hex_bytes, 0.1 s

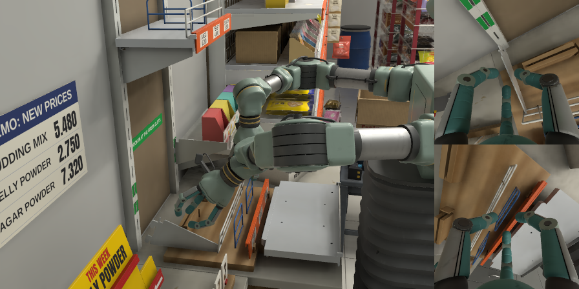R 81 591 1292, 1 100 1, 98 -1 -21, 37, tips 0 -26 147, 23 13 146, -23 13 147. L -90 599 1065, -69 71 12, 16 -1 99, 32, tips 0 24 146, 21 -12 147, -21 -12 147. Base. Camera 1517, -1 36 93, 100 3 0

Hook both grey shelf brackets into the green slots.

7FC800800800800800BDB8008008008008008008008008008007FA80A7F080E813C53800800800800800800800800800800800800
